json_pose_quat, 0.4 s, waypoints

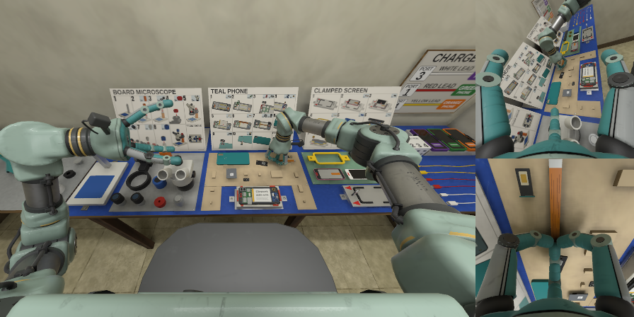R 600 -185 9, 0 1 -100, -87 49 0, 2, tips 0 -11 132, 9 7 132, -4 2 131. L 405 169 331, 36 -90 -26, -92 -38 3, 142, tips 0 82 147, 71 -41 147, -71 -41 147. Base. Head 0 49. Camera 104 1 598, 66 0 -75, 0 -100 0
{"right": {"position": [0.600, -0.185, 0.009], "rotation": [0.002, -0.506, 0.863, 0.002], "gripper": 0.002, "thumb": [0.000, -0.011, 0.132], "index": [0.009, 0.007, 0.132], "middle": [-0.004, 0.002, 0.131]}, "left": {"position": [0.405, 0.169, 0.331], "rotation": [0.349, 0.663, -0.434, 0.501], "gripper": 0.142, "thumb": [0.000, 0.082, 0.147], "index": [0.071, -0.041, 0.147], "middle": [-0.071, -0.041, 0.147]}, "base": [0.000, 0.000, 0.000], "head": [-0.002, 0.850]}

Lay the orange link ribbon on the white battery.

{"right": {"position": [0.574, -0.189, 0.046], "rotation": [0.181, -0.494, 0.849, 0.040], "gripper": 0.000, "thumb": [0.000, -0.007, 0.132], "index": [0.007, 0.004, 0.132], "middle": [-0.003, 0.002, 0.132]}, "left": {"rotation": [0.348, 0.662, -0.435, 0.501]}, "head": [-0.004, 0.848]}
